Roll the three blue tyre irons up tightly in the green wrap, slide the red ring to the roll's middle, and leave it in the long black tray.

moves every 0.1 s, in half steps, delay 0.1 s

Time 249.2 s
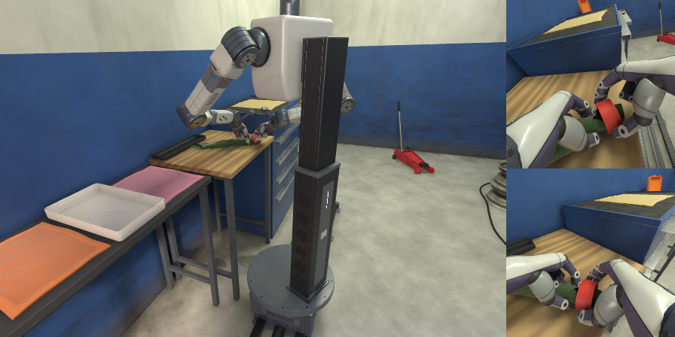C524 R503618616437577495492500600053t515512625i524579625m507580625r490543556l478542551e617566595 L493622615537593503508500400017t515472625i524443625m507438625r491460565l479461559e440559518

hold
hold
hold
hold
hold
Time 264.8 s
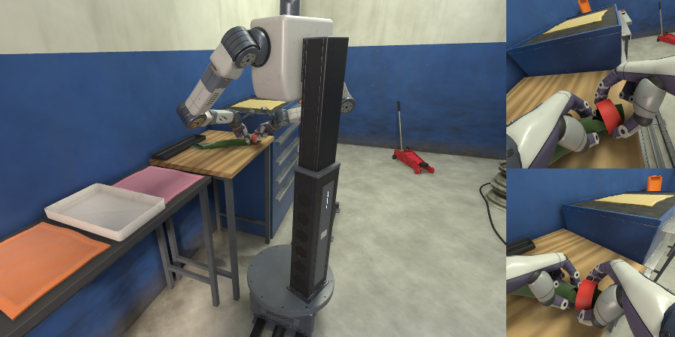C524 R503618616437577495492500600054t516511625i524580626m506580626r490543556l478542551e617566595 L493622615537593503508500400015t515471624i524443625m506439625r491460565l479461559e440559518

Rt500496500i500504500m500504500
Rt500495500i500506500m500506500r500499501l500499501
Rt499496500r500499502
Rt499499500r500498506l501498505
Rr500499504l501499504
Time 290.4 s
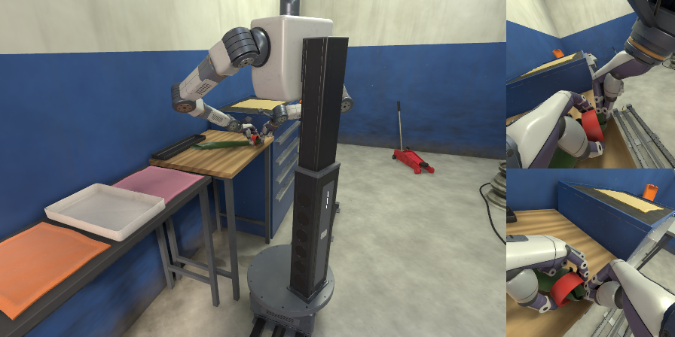C524 R513621616462593497492500600000t515545625i526550626m506544624r490543555l478542551e616566598 L502619613544588516472530409052t515487625i523420625m506420625r490460564l479461558e431544526

Rt501517494i495490496m499496498 Lt502468492i499517497m500518495r500500497l501500497
Lr500500497
Lr500500497l500500498
Ri496489496 Lr500500497l500500498
hold
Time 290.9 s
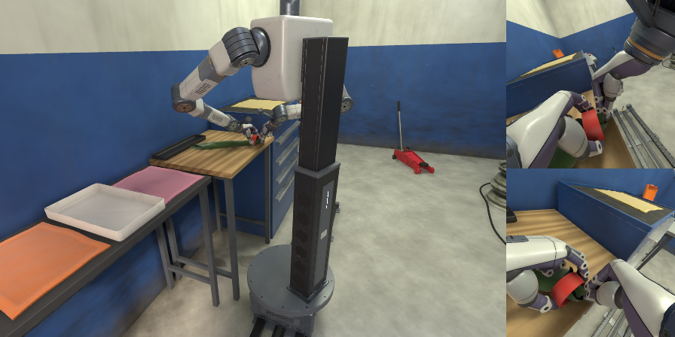C524 R513621616462593497492500600000t514545625i525551626m505544624r490543555l478542551e616566598 L502619613544588516472530409051t515487624i523420625m506420625r491460559l479461554e431544526

Lr500499498l500499498
Rt502520492i495488495m500495497
Rt502517494i496489496m501496498
Rt502518493 Lr499499499l500499499
Rt503521492i495487495m501495497
Rt501519492i494488495
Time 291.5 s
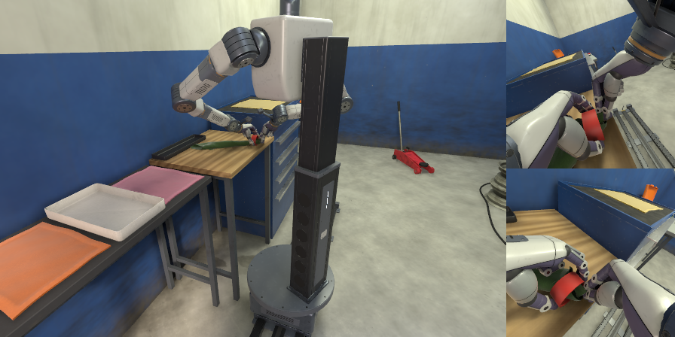C524 R513621616462593497492500600000t517545625i527551626m506544624r490543555l478542551e616565598 L502619613544588516472530409051t515487624i523420625m506421625r490459557l479459552e431544526

Rt500521491i494487495 Lt501468493m500517496r500499499l500499499
Rt501525489i494486494m498493495
Rt501522491i494488495m498494496
R500500500t500518493i494490496m499496498 L503498499500492500500
R503500499t501521491i493488495m499495497 L504498500500480500500
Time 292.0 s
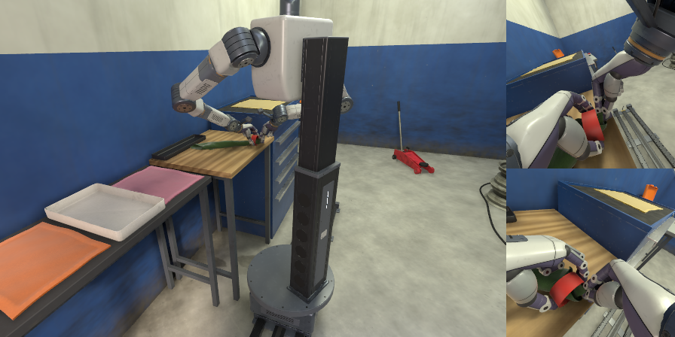C524 R513621616462593497492500600000t517545625i526550626m507543624r490543555l478542551e616565598 L503619613544588517474530408051t514487624i523421625m506421625r490458556l478458551e432546525

R505500498t500519492i494488495 L503500499500474500500
R506498496t500516494i495489496m499497498 L498500499502472501500
Re501496507 L497500501502474501500
R504500500 L498502499500474500500
R504500500 L499500502500472500500
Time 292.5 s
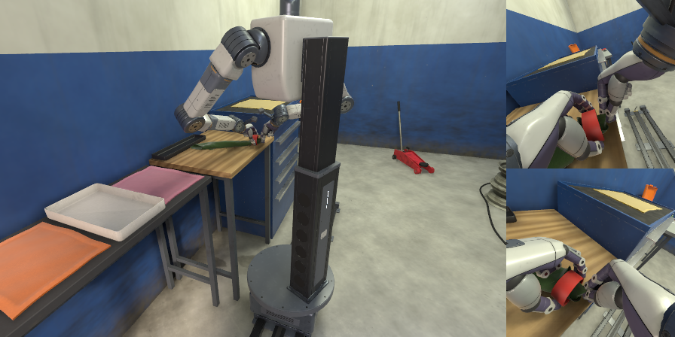C524 R514621615462593497492500600000t516545625i526551626m506543623r490543555l478542551e617565599 L503619613539588526494531405051t514487624i524421625m506421625r490458556l478458551e443566508

L500500500500474500500
R503498499 L501500498502484501500
hold
L499500502t503465492i499518497m499520495r500499500
hold
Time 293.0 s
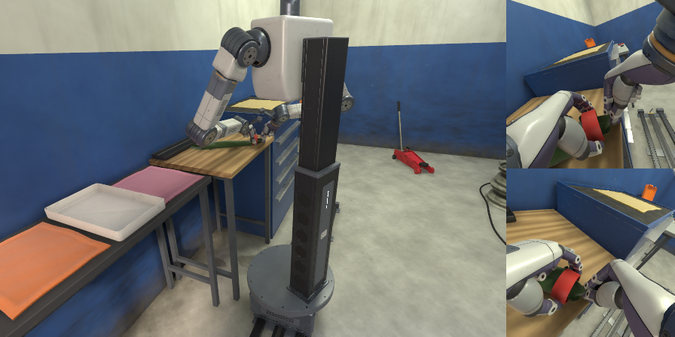C524 R514621615462593497492500600000t516545625i526551626m506543623r490543555l478542551e617564599 L503619613535588532507531405051t514487624i524421625m506421625r490458556l478458551e451573502

R503500499 L502500501
R516500499 L515500501
R530498501 L530500501
R539498503 L540498504
R540498504 L540498504
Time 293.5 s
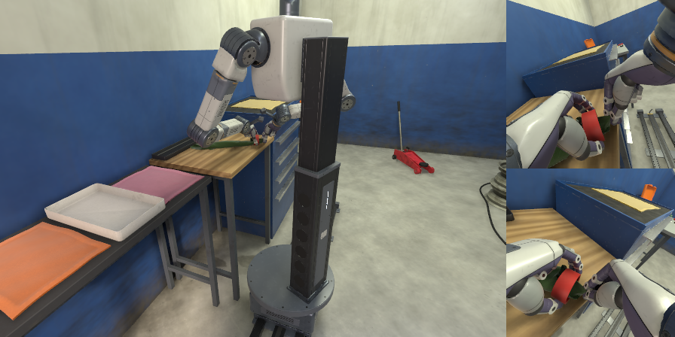C524 R519620616462593497492500600000t516545625i526551626m506543623r490543555l478542551e621561600 L508619614535588532507531405051t515487624i524421625m506421626r490457556l478458551e455575502

R540500504 L540498504
R539498503 L539500503
R539498503 L537500502
R541500502 L539500503e527508508
R539500501 L539498503e527508508
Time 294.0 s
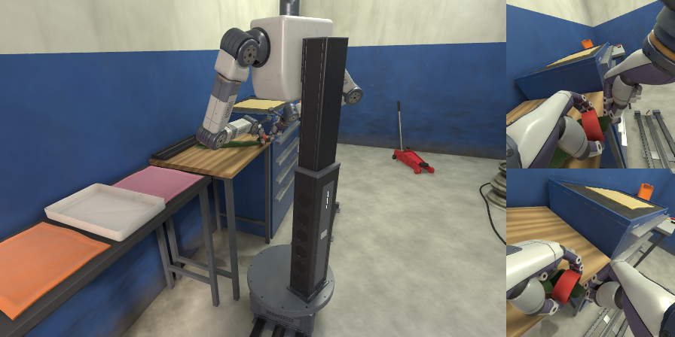C524 R528620616462593497492500600000t516545625i526551626m506543623r490543555l478542551e629552601 L517619615535588532507531405051t515487624i524421625m506421626r490457556l478458551e463578504

R539498503 L539500503e530508507
R539498503 L539498503e532510506
R537498502 L536498504e531508506
R526502501 L523506502e522506504
R513504501 L509514500e511502501
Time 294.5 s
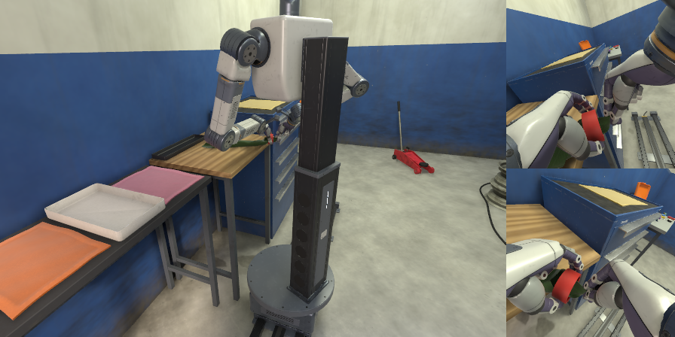C524 R538620617462593497492500600000t516545625i526551626m506543623r490543555l478542551e635544603 L526619616535588532507531405051t515488624i524421625m506421626r490457556l478458551e470580505

R504506502 L500516500e505502498
R502506501 L500514500e504502500
L500510500e503502499
Le503500499
hold
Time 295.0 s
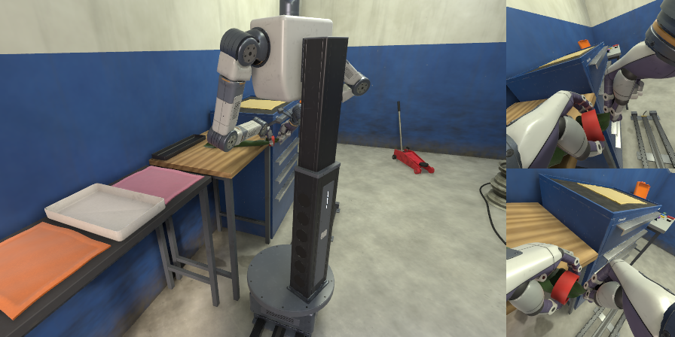C524 R539621617462593497492500600000t516545625i526551626m506543623r490543555l478542551e635544603 L527622616535588532507531405051t515487624i524421625m506421626r490457556l478458551e471580505

hold
hold
R501500503 L499498502
L500498504
R503502504 L500498504
R510502502499500497500
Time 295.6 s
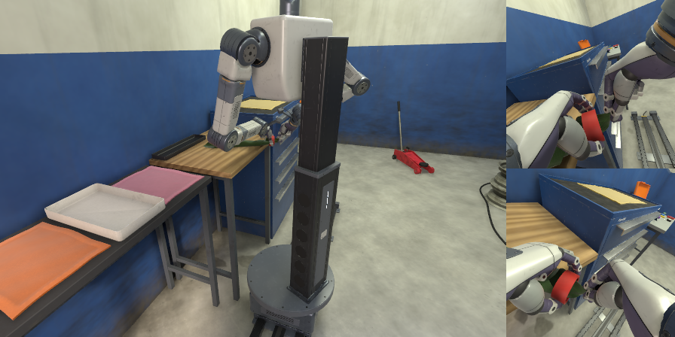C524 R539622617462593497492500600000t516545625i526551626m506543623r490543555l478542551e635544603 L527622616535588532507531405051t515487624i524421625m506421626r490457556l478458551e471580506

R519500502
R523498502501500498500t501518493i495488495m500496498
R524500500501500498500t501521491i495486494m499495497e507478512
R523500502t500516494i495488496m499497498
R523500502499500497500
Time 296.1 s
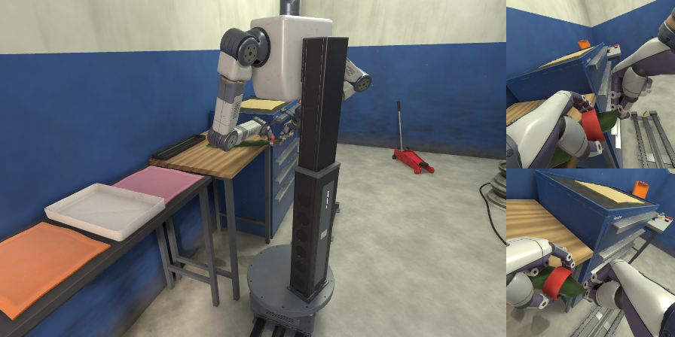C524 R544622618464593497492500600000t517546625i528551626m506543624r490543555l478542551e637539605 L527622616535588532507531405051t515488624i524421625m506421626r490457556l478458551e471580506

R523500502
R522500501501500498500
R511498501501500498500
Rt501517493i495487495m500496498
R498500499t502521491i495485494m500495497
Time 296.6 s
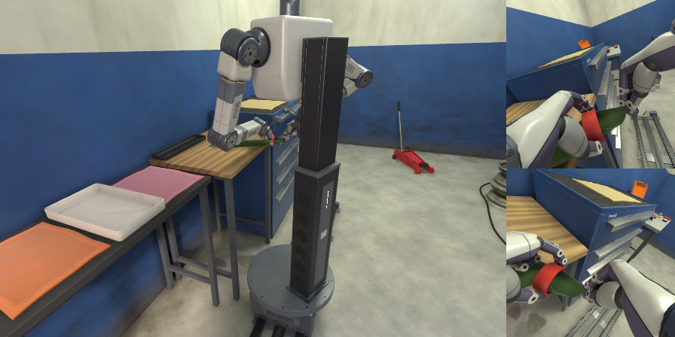C524 R548621618466594497492500600000t516546625i525552626m505543623r490543555l478542551e638536606 L527622616535588532507531405051t515487624i524421625m506421626r490457556l478458551e471580506

Rt502524490i495484493m499494496
Rt501522491i495485494m499494497
Rt500515494i494489496m500498499
Rt499515494
hold
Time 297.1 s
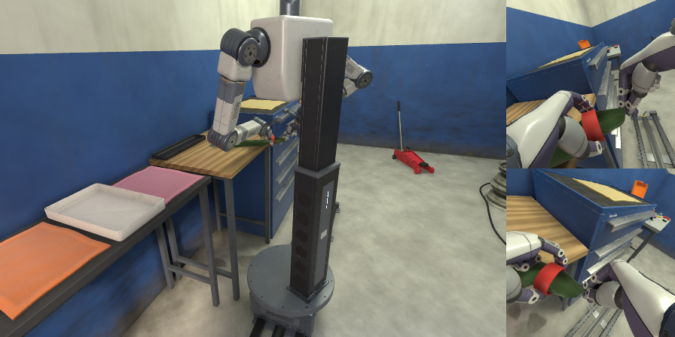C524 R548622618466594497492500600000t516546625i527551626m506542623r490543555l478542551e638536606 L527622616535588532507531405051t515487624i524421625m506421626r490457556l478458551e471580506

hold
R513500501
R528500502
R536500504t501517493i494488495m500497498
R536500504t501520492i493486495m500496498
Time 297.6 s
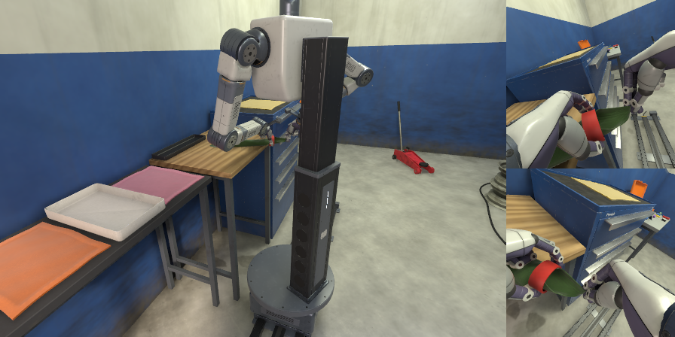C524 R552622619466594497492500600000t516546625i527551626m506542623r490543555l478542551e639532608 L527622616535588532507531405051t515488624i524421625m506421626r490457556l478458551e471580506

R534500503t501518493i494487495m499497498
R532500502t500520492i493486494m499496497
Rt500518493i494486495m499497498
R504498500t501520492i493485494m500496498
R497498501t500517493i494486495m499497499
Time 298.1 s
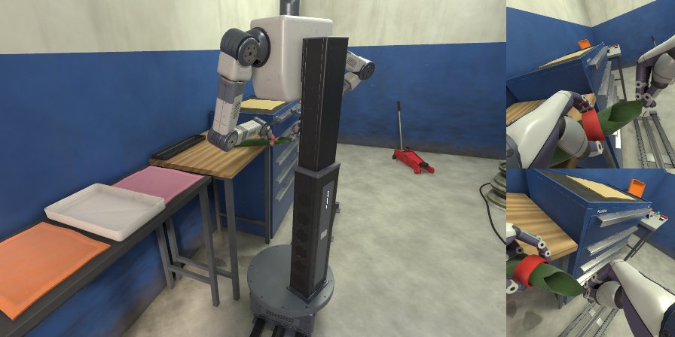C524 R558622619466594497492500600000t516547625i527553627m505541622r490543555l478542551e641527610 L527622616535588532507531405051t515488624i524421625m506422626r490457556l478458551e471580506

Rt501515494i494487495m501499499
Rm501500500
hold
Rt500515494
R503500499499500502500
R511500501495502511500
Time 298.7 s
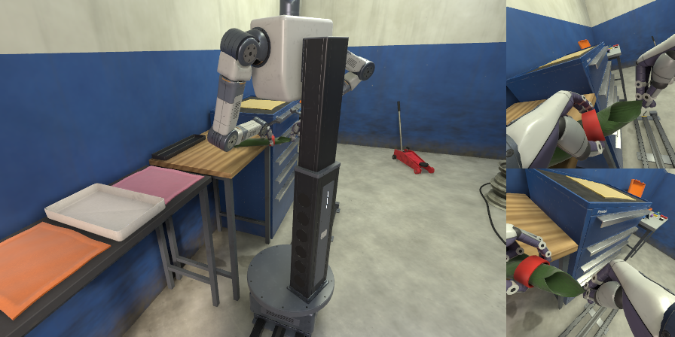C524 R558622619466594497492500600000t516546625i525553626m505541622r490543555l478542551e641527610 L527622616535588532507531405051t515488624i524421625m506422626r490457556l478458551e471580506

R521502503491502520500
R527502504488502525500t500517493i496486495m500499499
R527502504488502525500t501520492i495485494m500497498
R523502502488502521500t501523490i494484493m499496497
R513502500489502519500t502526488i492483493m500495497e510484494
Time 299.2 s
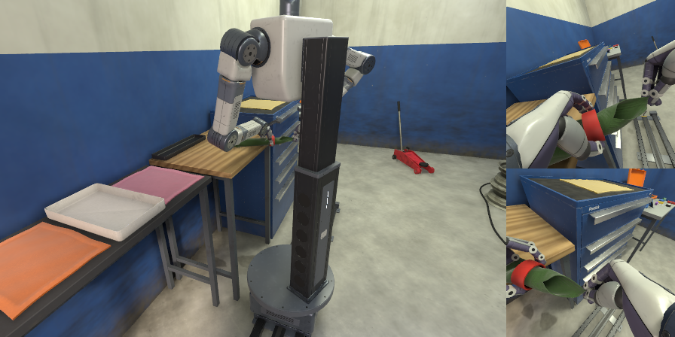C524 R562622619450586490493508599000t516547624i527552626m505540622r490543555l478542551e641518613 L527622616535588532507531405051t516488625i524421625m506422626r490457556l478458551e471580506

R510502498490502517500t503527486i491482492m500494496e533506445
R515502501491502518500t503529485i490482492m499494496e557520388
R529500505490502522500e561534338
R532500506489502524500i492481491e546552303
R535504505488504525500
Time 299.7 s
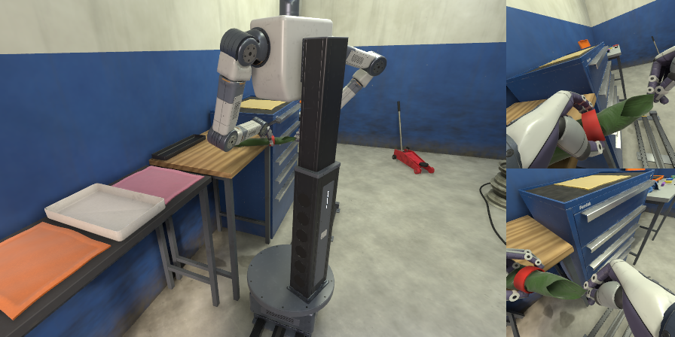C524 R565622620435574483492516598000t514551623i526552626m505538620r490543555l478542551e653524583 L527622616535588532507531405051t516488625i524421625m506422626r490457556l478458551e471580506

R525502503491504520500
hold
R499500502498500504500
Rt503520490i494484493m500498499
Rt502512495i495488495m500502501
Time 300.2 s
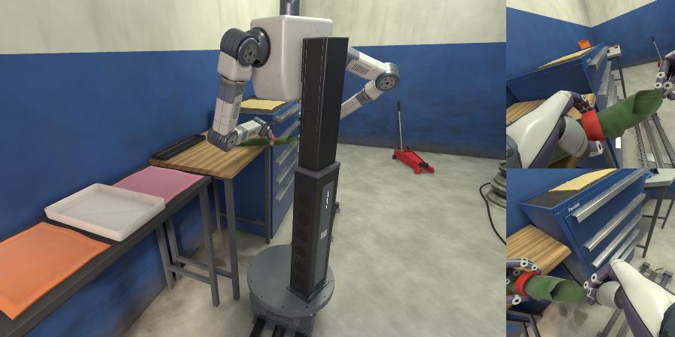C524 R569622620427565480492521597000t514551623i525551626m505538620r490543555l478542551e651534562 L527622616535588532507531405051t516488625i524421625m506422626r490457556l478458551e471580506

R501498498t503510496m500502502
Rt504511496
hold
Ri495487495
hold
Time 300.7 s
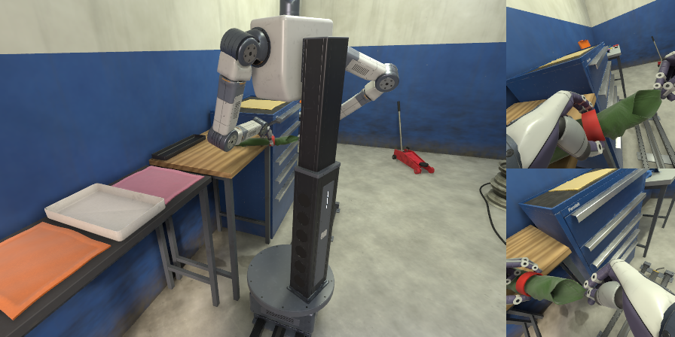C524 R569622620427565480492521597000t515551623i526553627m505538620r490543555l478542551e651534562 L527622616535588532507531405051t516488625i524421625m506422626r490457556l478458551e471580506

hold
hold
hold
Re502494510
hold
Re505490518
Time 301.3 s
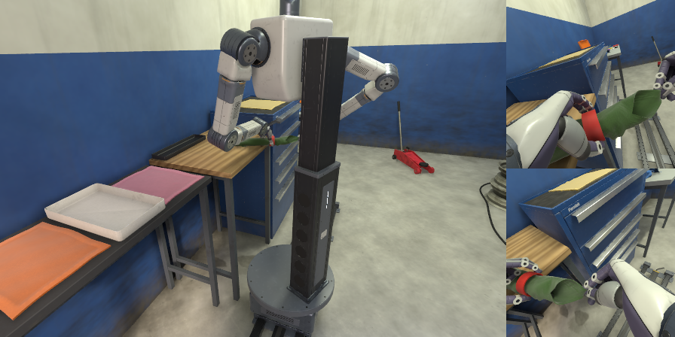C524 R569622620427565480492521597000t515551623i525553627m505538620r490543555l478542551e652533563 L527622616535588532507531405051t516488625i524421625m506422626r490457556l478458551e471580506

hold
hold
Re502494510
hold
hold
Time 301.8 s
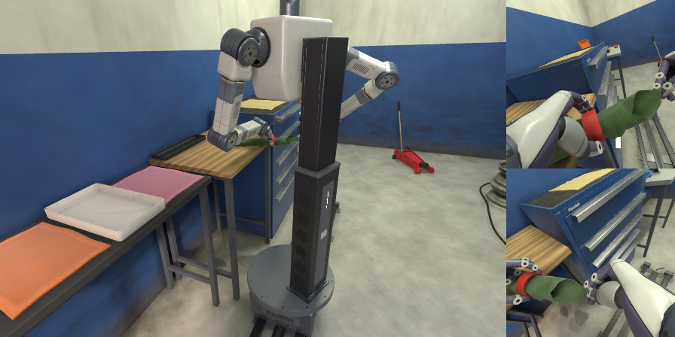C524 R569622620427565480492521597000t515551623i525553627m505538620r490543555l478542551e652531566 L527622616535588532507531405051t516488625i524421625m506422626r490457556l478458551e471580506

Re501496507
hold
hold
Re501496507
hold
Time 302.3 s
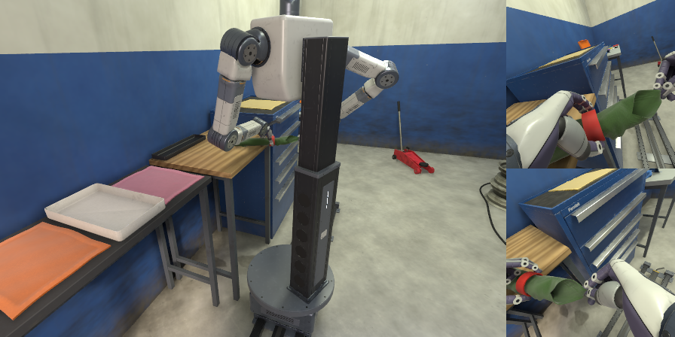C524 R569622620427565480492521597000t515551623i525553627m505538620r490543555l478542551e652531568 L527622616535588532507531405051t516488625i524421625m506422626r490457556l478458551e471580506

hold
Re501498507
hold
Re502494510
hold
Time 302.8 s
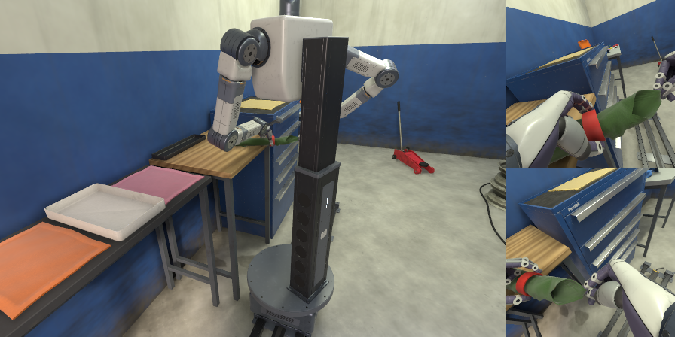C524 R569622620427565480492521597000t515551623i525553627m505538620r490543555l478542551e653530569 L527622616535588532507531405051t516488625i524421625m506422626r490457556l478458551e471580506

Re500496509
Re502494510
Re501494512
Re502492514
R500500500502500496500
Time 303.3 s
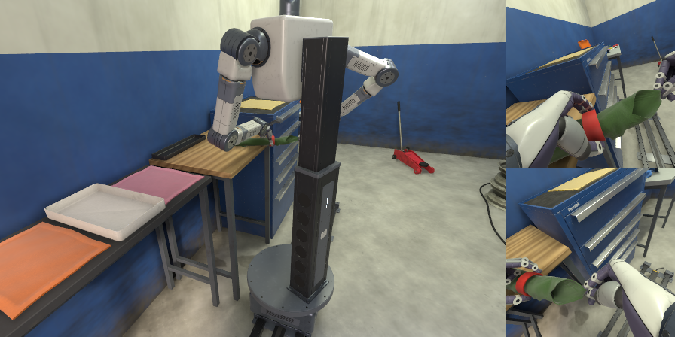C524 R569622620427565480492521597000t515551623i525553627m505538620r490543555l478542551e653528572 L527622616535588532507531405051t516488625i524421625m506422626r490457556l478458551e471580506

R504498500507500490500
R509496500510498483500e486536407
R512494499512498479500e477542394
R510494498515496478500
R511496501516498476500 L500498500
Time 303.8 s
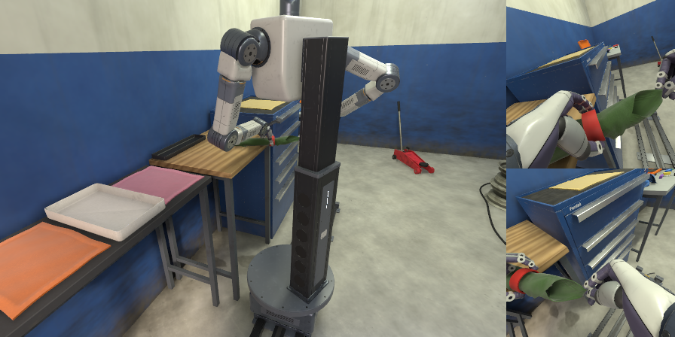C524 R571621620436575484493515599000t515551623i525554627m505538620r490543555l478542551e649537552 L527622616535588532507531405051t516488625i524421625m506422626r490457556l478458551e471580506

R513498501513498477500 L499498502
R513498501513498477500
R512496499513498477500
R512496499512498479500
R509498500511498481500
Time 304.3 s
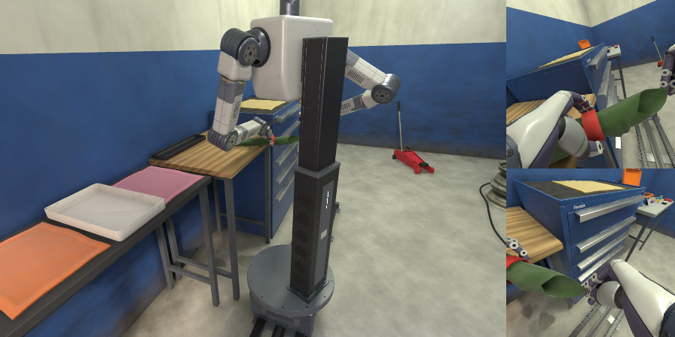C524 R574621620455589494493503600000t515551623i526554627m505538620r490543555l478542551e640544536 L527622616535588532507531405051t516488625i524421625m506422626r490457556l478458551e471580506

R504500500508498488500 L500498500
R503500499
hold
L500498500
hold
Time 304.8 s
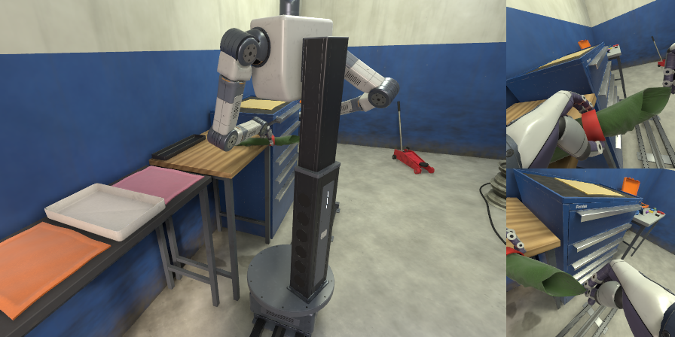C524 R575621620460591497492500600000t515551623i526554627m505538620r490543555l478542551e637546533 L527621616535588532507531405051t516488625i524422625m506422626r490457556l478458551e471580506

hold
hold
hold
hold
hold
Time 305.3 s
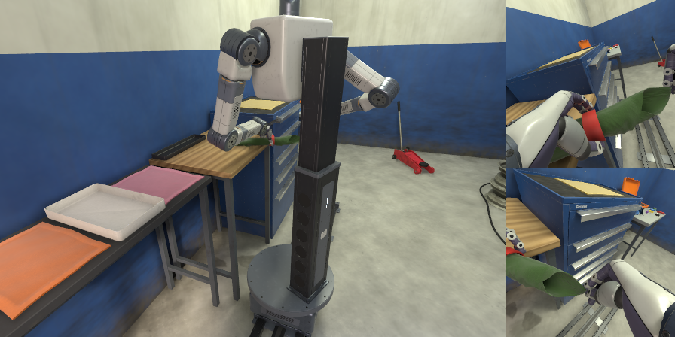C524 R575621620460591497492500600000t515551623i526554627m505538620r490543555l478542551e638546533 L527621616535588532507531405051t516488625i524422625m506422626r490457556l478458551e471580506

hold
hold
hold
hold
hold
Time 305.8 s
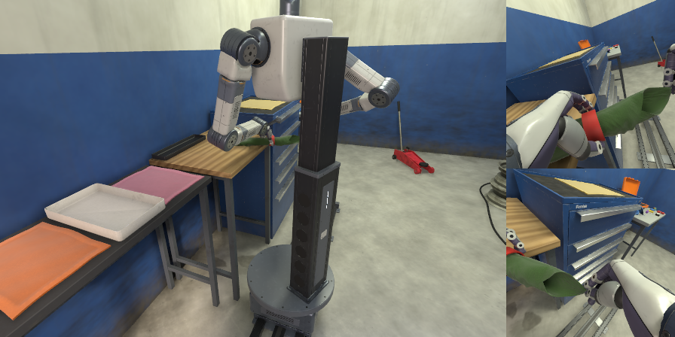C524 R575621620460591497492500600000t515551623i526554627m505538620r490543555l478542551e638546533 L527621616535588532507531405051t516488625i524422625m506422626r490457556l478458551e471580506

hold
hold
hold
hold
hold
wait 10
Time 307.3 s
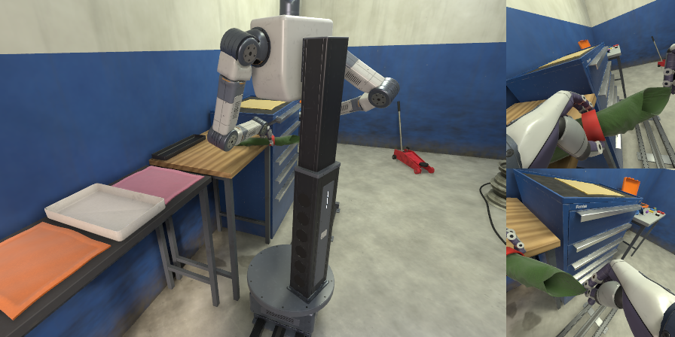C524 R575621620460591497492500600000t515551623i526554627m505538620r490543555l478542551e638546533 L527621616535588532507531405051t516488625i524422625m506422626r490457556l478458551e471580506

hold
hold
hold
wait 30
L500496500
Rt501503498i498493497m501507503r500500502l500500501 L500494500
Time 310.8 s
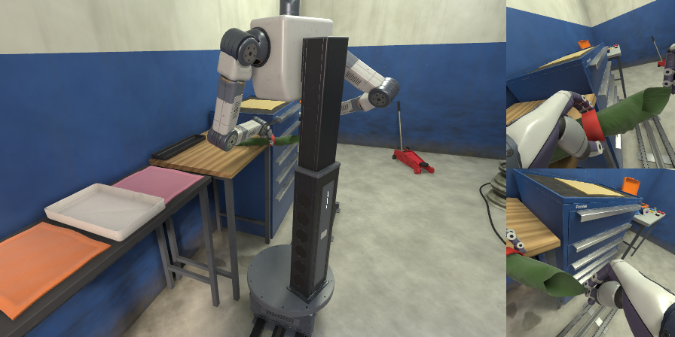C524 R575621620460591497492500600000t515551623i526554627m505538620r490543555l478542551e638546533 L527621616535588532507531405051t516488625i524422625m506422626r490457556l478458551e471580506

Rt500480503i500512501m502527507r500498506 L500492500
Rt500463503i499526500m502548507r500496506l501498504
Rt500458503i500530499m501543506r500499505l501497507 L500494500
Rt499469499i498519498m500522499r500500503l501498506
Rt500484498i498512498m499509498r500500502
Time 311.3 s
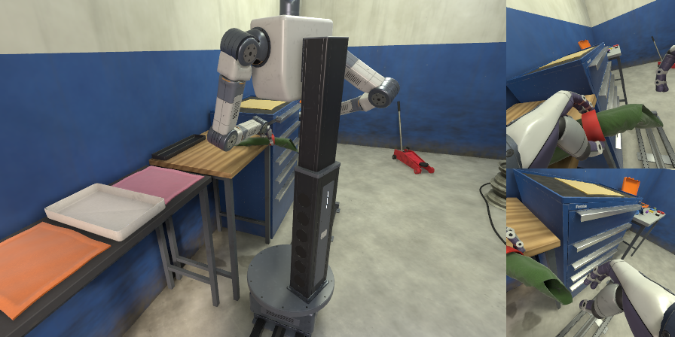C524 R575621620460591497492500600050t515516626i526581627m507582627r490540562l479539557e638545533 L527620616535588532507531405051t515488625i524422625m506422626r490457556l478458551e470580506

R498496499r500500502l500500502
R491480500501500498500r500500502
R483462499i500501500r500500502
R477452498500500496500
R475454497500500496500
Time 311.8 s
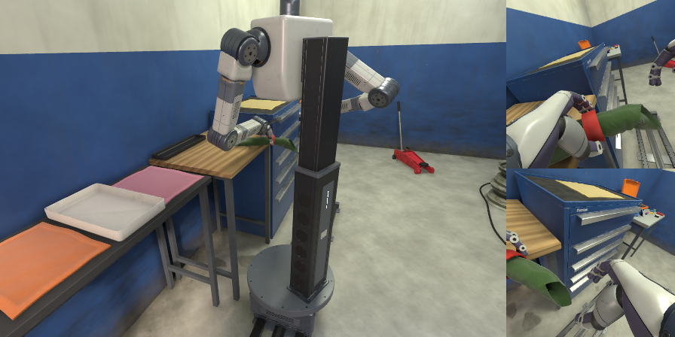C524 R573616620461592497492500600068t515505624i524589625m506588625r490540565l478539559e636546531 L527620616535588532507531405051t515488625i524422625m506422626r490457556l478458551e470580506

R466464497
R455476497501500498500
R443488495
R437496493
R435498494e469538510
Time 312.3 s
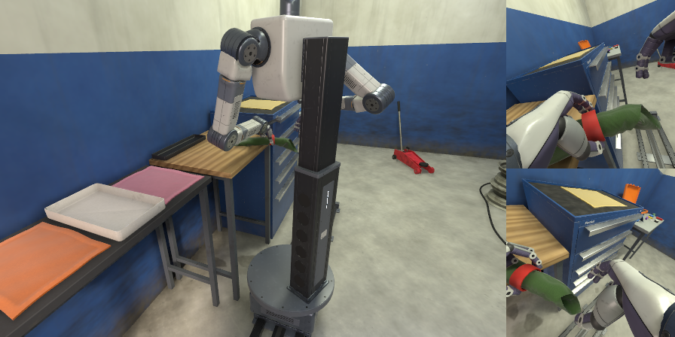C524 R562609619463593497492500600069t515505624i524589625m506588625r490540566l478539559e627555528 L527620616535588532507531405051t515488625i524422625m506422626r490457556l478458551e470580506

R435500494e485530526
R435500494e492528536
R435500494e490530540
R435498494e489530543
R438498495e489528543
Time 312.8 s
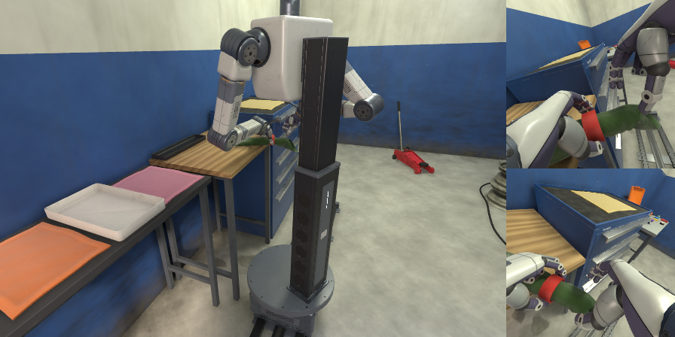C524 R545609618463593497492500600069t515505624i524589625m506588625r490540566l478539559e623563536 L527620616535588532507531405051t515488625i524422625m506422626r490457556l478458551e470580506

R460500496e493518530
hold
hold
hold
hold
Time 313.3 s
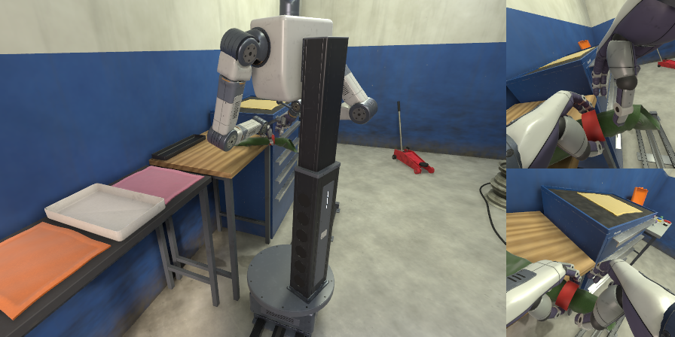C524 R538609617463593497492500600069t515505624i524589625m506588625r490540566l478539559e622565540 L527620616535588532507531405051t515488625i524422625m506422626r490457556l478458551e470580506

hold
R499500497
hold
hold
hold
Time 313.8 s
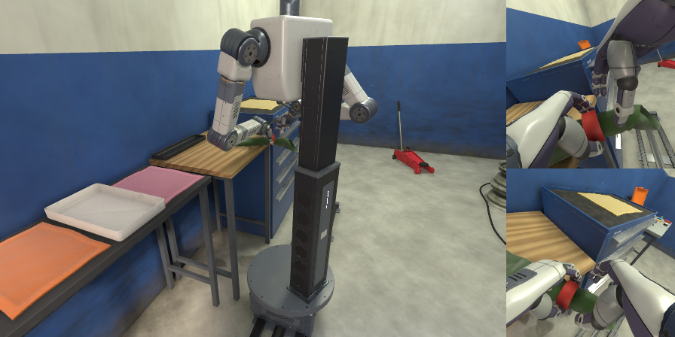C524 R538609617463593497492500600069t515505624i524589625m506588625r490540566l478539559e622565540 L527620616535588532507531405051t515488625i524422625m506422626r490457556l478458551e470580506

R494518499t500504500i500498500m500498500e505502513
R488536501t500509500i500495500m500496499r500500499l501500499e505504522
R488542501t500504500i500497500m500498499r500500501l501500500e499506517
R493538501t500499500i500500501m501500500r500500501
R496536498i500501500
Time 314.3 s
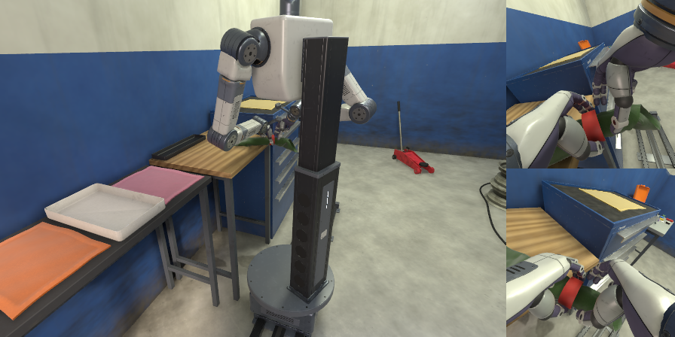C524 R536617617463593497492500600061t515510624i524586625m506585625r490540566l479539559e622566543 L527620617535588532507531405051t515488625i524422625m506422626r490457556l478458551e470580506

R496532498
R496522498
hold
hold
hold
Rt500505500i500495500m499495500
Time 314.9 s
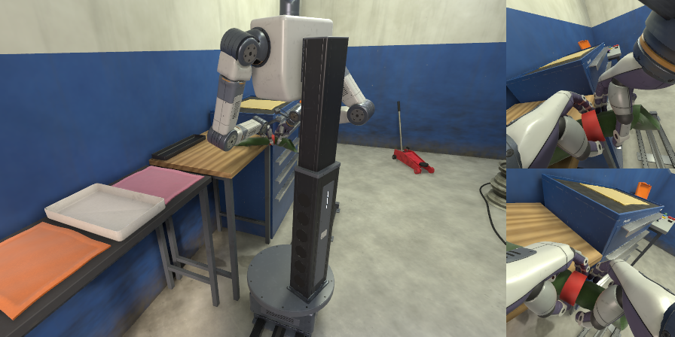C524 R535622617463593497492500600063t515508624i524586625m507586625r490540566l479539559e620567542 L527620616535588532507531405051t515488625i524422625m506422626r490457556l478458551e470580506

hold
Rt500505500i500495500m500495500
Rt500504500i500495500m500495500
Rt500504500i500495500m500495500
Rt500504500i500495500m500495500
